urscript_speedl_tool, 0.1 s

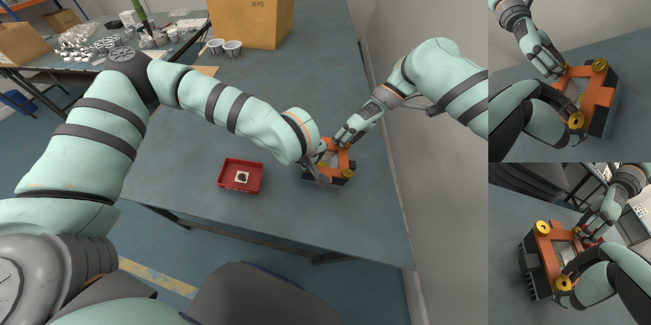R 250 375 299, 0 100 0, -95 0 -32, 23, tips 12 22 105, 18 59 106, 3 58 105. L 132 376 234, 1 100 -1, -74 0 -67, 22, tips 12 -22 104, 18 -58 105, 3 -56 105. Base. Camera 465, -9 82 56, 99 11 0

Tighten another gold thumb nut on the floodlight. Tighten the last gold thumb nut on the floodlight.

speedl(in_tool([0.000, 0.000, 0.000, -0.02, -0.01, 0.20]), a=5) # right
rq_move(238) # right
set_thumb([0.005, 0.041, -0.014]) # right
set_index([-0.005, -0.025, -0.009]) # right
set_middle([-0.002, -0.011, -0.004]) # right
speedl(in_tool([0.003, 0.002, 0.002, 0.00, 0.00, 0.21]), a=5) # left
rq_move(239) # left
set_thumb([0.003, -0.039, -0.017]) # left
set_index([-0.005, 0.025, -0.008]) # left
set_middle([-0.002, 0.014, -0.005]) # left
set_base([0.000, 0.000, 0.00])
